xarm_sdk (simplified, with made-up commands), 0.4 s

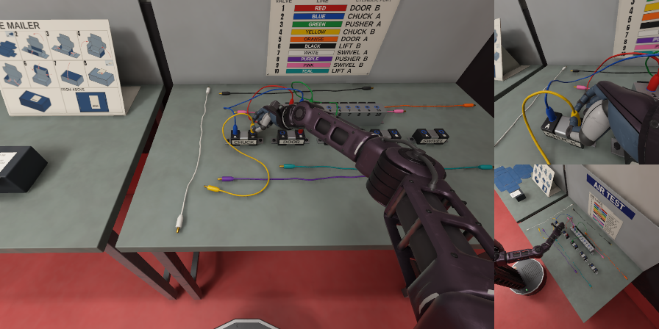R 680 -15 59, -2 73 -68, 100 1 -3, 4, tips 14 25 91, 16 47 92, 6 36 58, -8 34 52, -17 33 47. Base. Head 0 50. Camera 128 -2 533, 64 0 -77, 0 -100 0
arm.set_servo_cartesian([680.5, -14.7, 59.0, -177.7, -47.1, 88.7])
arm.set_gripper_position(40)
arm.move_thumb(14.2, 25.1, 90.9)
arm.move_index(15.6, 46.8, 92.0)
arm.move_middle(5.6, 36.2, 58.1)
arm.move_ring(-7.9, 34.0, 52.3)
arm.move_little(-17.1, 32.8, 47.4)
base.move(0.0, 0.0, 0.0)
head.move(0.0, 49.9)

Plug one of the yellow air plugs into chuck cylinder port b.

arm.set_servo_cartesian([681.3, -17.5, 58.0, -177.6, -47.1, 88.7])
arm.set_gripper_position(0)
arm.move_thumb(16.0, 39.5, 82.9)
arm.move_index(18.7, 31.6, 81.6)
arm.move_middle(5.6, 36.2, 54.3)
arm.move_ring(-8.4, 33.9, 49.7)
arm.move_little(-17.1, 32.8, 44.8)
base.move(0.1, 0.0, 0.0)
head.move(0.1, 50.0)
